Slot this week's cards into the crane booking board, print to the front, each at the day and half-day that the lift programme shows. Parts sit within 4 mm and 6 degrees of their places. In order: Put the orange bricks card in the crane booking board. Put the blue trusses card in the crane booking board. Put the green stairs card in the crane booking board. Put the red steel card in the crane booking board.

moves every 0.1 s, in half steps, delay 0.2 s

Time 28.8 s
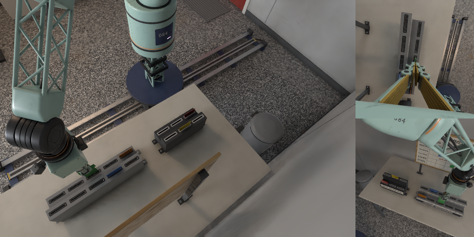C563 R429701296500600500441500581000e450552392

R502518501
R500520500
R500526500
R500534500
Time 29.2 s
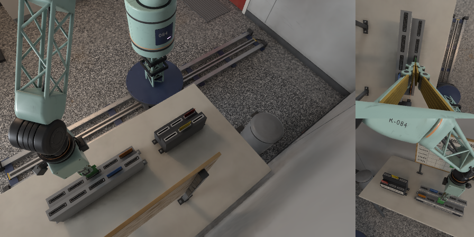C563 R429703296500600500441500581000e450553391

R500540500
R500544500
R500542500
R500534500
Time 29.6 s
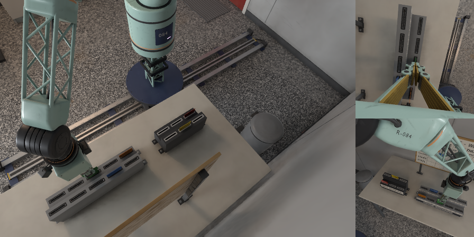C563 R429712296500600500441500581000e450557389

R500522500
R500514500
R500506500
hold
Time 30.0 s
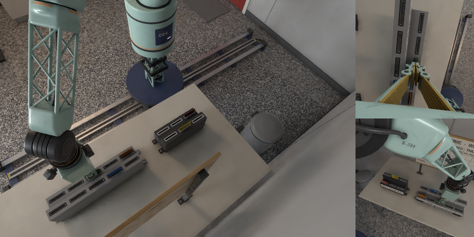C563 R429718296500600500441500581000e449561386

hold
R500502500500500500510
R500502500500500500507
hold
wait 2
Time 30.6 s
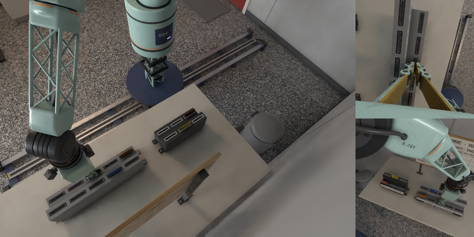C563 R429719296500600500441500581006e449561386

hold
R500484500
R500468500
R505452504
R514446508
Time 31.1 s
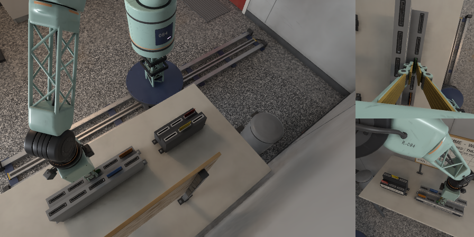C563 R429717296500600500441500581013e449561387

R538450527
R561466545
R579480559
R585486563
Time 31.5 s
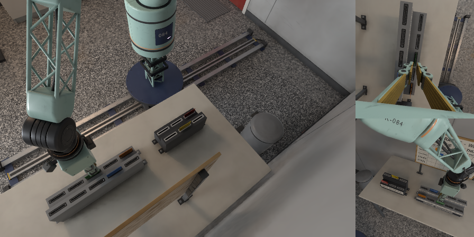C563 R435706300500600499441501581013e452552391

R588490566
R590494567
R590496567
R589496564
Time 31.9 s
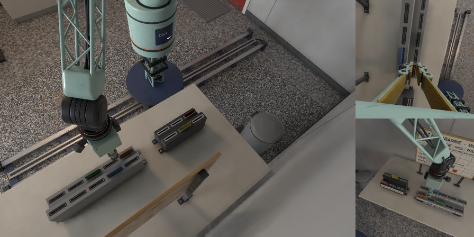C563 R453704313499600498441501581013e463539399

R589496564
R588496566
R588498566
R589498564
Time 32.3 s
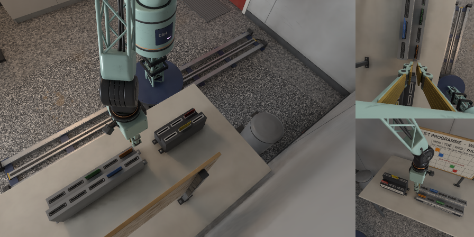C563 R473703328499600498441501581013e475530406

R589498564
R588496566
R588498566
R589498564
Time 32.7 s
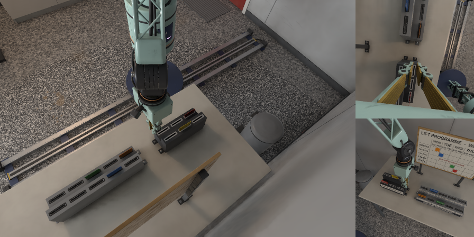C563 R492702342499600498441500581013e486524412

R589500564
R589502564
R586508562
R579516559
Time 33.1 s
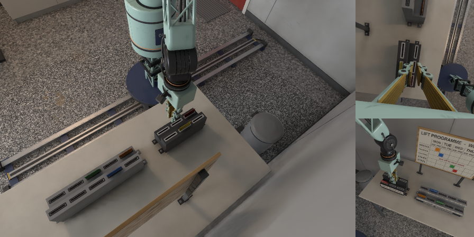C563 R511702356499600499441500581013e499519419

R564526547
R547530534
R528530519
R511524509
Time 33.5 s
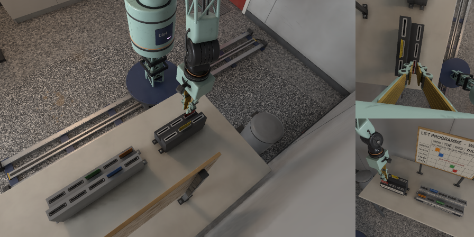C563 R527706367499600499441500581013e510518423

R502514501
hold
hold
hold
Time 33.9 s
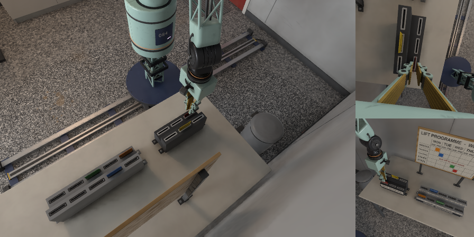C563 R529710369499600500441500581013e513520421

R501512498
R501526498
R501534498
R500532500
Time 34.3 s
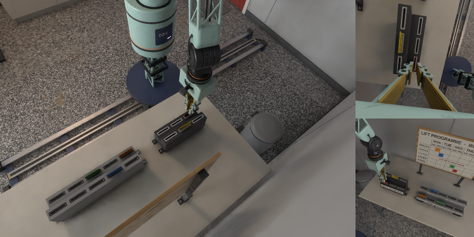C563 R529712369500600500441500581013e513521420

R500524500
R500518500
hold
hold
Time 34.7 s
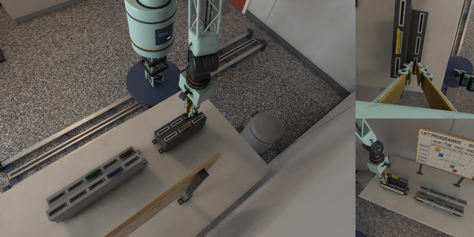C563 R529718369500600500441500581013e515526415

hold
R500500500500500500487
hold
hold
hold
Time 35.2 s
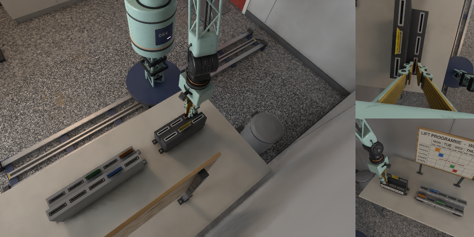C563 R529719369500600500441500581009e515526415

hold
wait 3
R500484500
R500466500
R500448500
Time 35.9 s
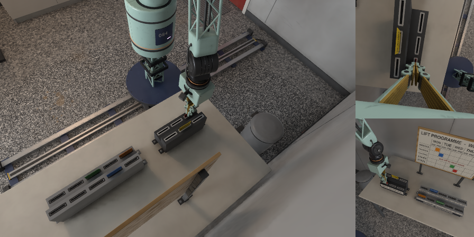C563 R529719369500600500441500581000e515526415

R500438500
R500430500
R498432496
R482436484
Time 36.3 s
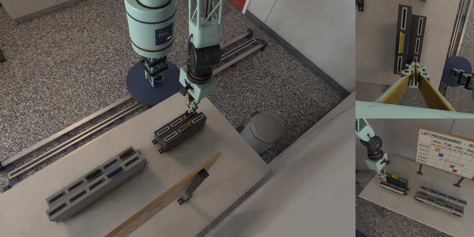C563 R529711369500600500441500581000e513520422

R462442468
R441454449
R426466432
R416478425
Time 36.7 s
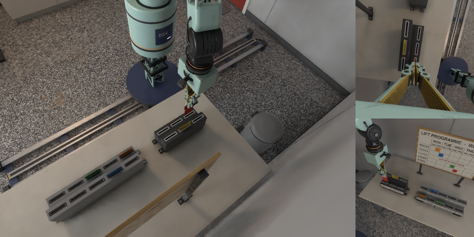C563 R527696367500600499441500581000e507512430

R415484424
R415488424
R415492424
R413494423
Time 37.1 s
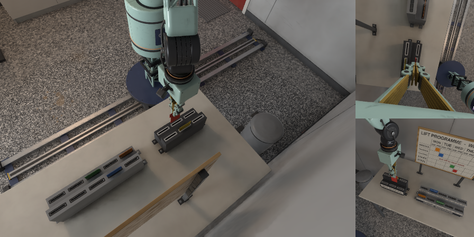C563 R511688353501600501441500580000e496513425

R413492423
R413490423
R415492424
R415492424
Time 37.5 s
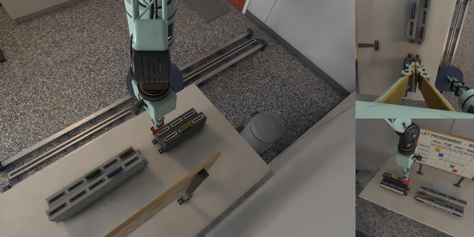C563 R491686334501600501441500581000e485519418

R414494425
R415492424
R413492423
R415492424
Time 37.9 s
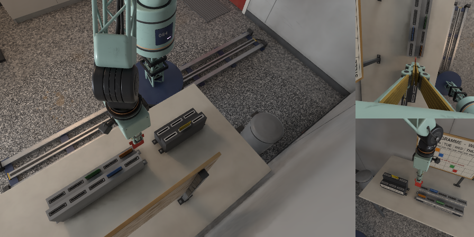C563 R473683318501600502441499581000e475526410

R415494424
R415494424
R415494424
R415496424
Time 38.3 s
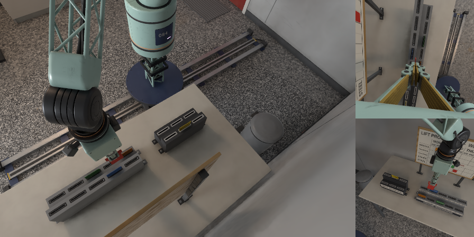C563 R454681302501600502441499581000e465536401

R416502425
R418512426
R423524430
R439536445
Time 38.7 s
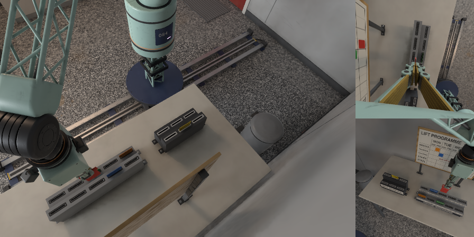C563 R436679286501600502441499581000e455551392

R460544464
R482542481
R495532494
R501516498
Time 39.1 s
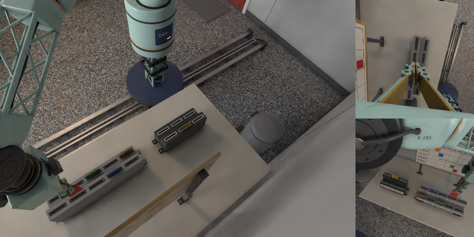C563 R423686274501600502441499581000e447568383

hold
R500500500
hold
hold
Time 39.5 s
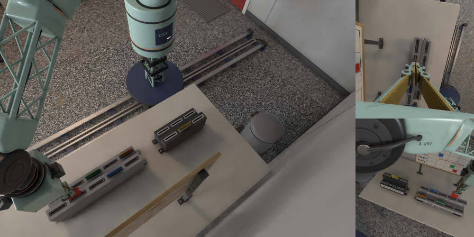C563 R423690273500600500441500581000e447569383

hold
R500506500
R500512500
R500516500
R500520500
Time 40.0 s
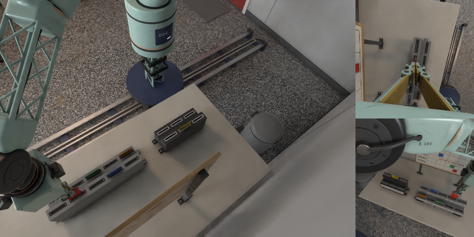C563 R422690273500600500441500581000e447569383

R500528500
R500536500
R500542500
R500544500
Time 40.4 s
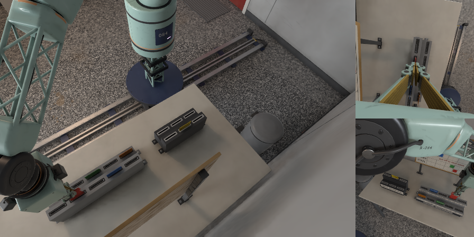C563 R422695273500600500441500581000e447571381

R500540500
R500534500
R500522500
R500514500
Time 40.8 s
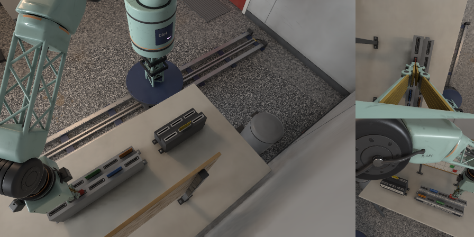C563 R422703273500600501441499581000e447575380

hold
hold
hold
hold
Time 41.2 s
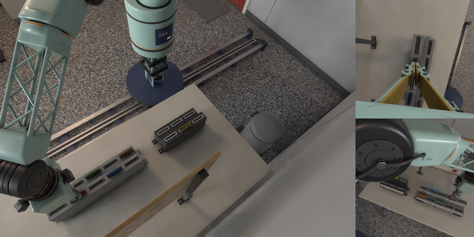C563 R422707273500600500441500581000e446577379

R500500500500500500510
R500500500500500500507
hold
hold
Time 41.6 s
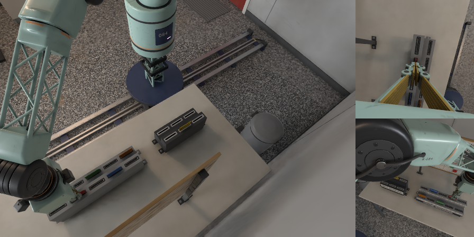C563 R422707273500600500441500581003e446577379

R500498500
R500490500
R500476500
R500454500
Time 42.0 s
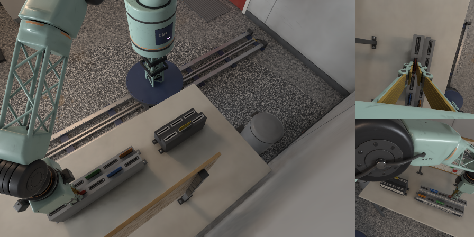C563 R422707273500600500441500581013e447577379

R499436502500500500540
R494420508500500500540
R489414514501500498540
R482426527501500498537
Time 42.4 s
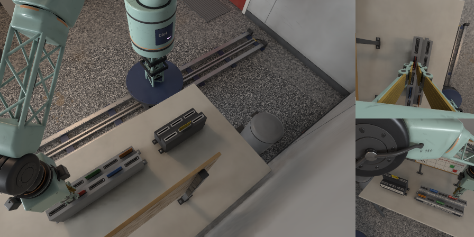C563 R422696273500600500441500581017e447572381

R474446533
R475466532
R484480521
R494494511
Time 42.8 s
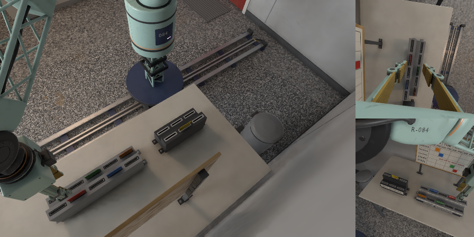C563 R418681279500600499441501581060e446560388

hold
hold
hold
hold
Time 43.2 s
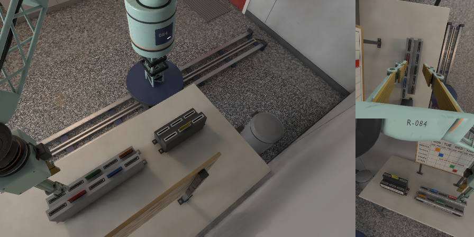C563 R416680281500600499441501581060e444557390

hold
hold
hold
hold
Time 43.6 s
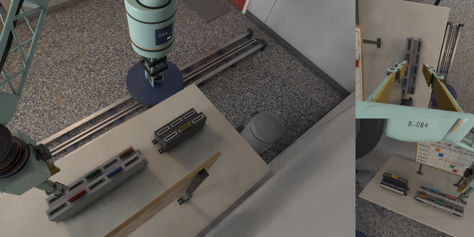C563 R416680281500600500441500581060e444557390

hold
hold
hold
hold
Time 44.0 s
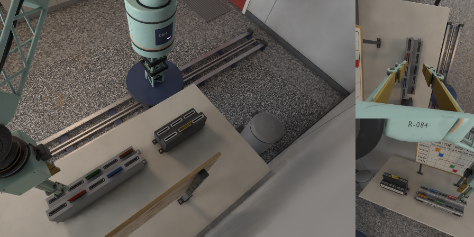C563 R416680281500600500441500581060e444557390

done
